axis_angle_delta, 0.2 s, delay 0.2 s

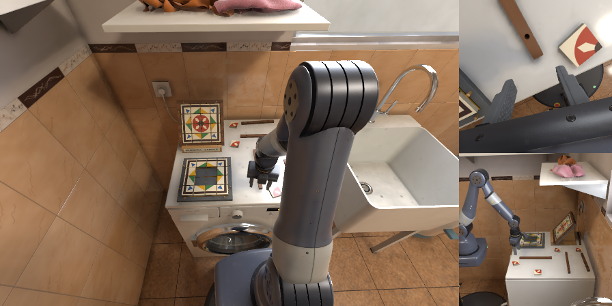R 410 -22 58, 0 1 -100, -29 -96 -1, 56. Base. Camera 19 145 711, 66 -7 -75, -11 -99 0

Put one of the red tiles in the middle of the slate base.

position: -0.7 -7.2 -1.2; rotation: -0.02 0.00 1.00 28.1
base: 0.0 0.0 0.0
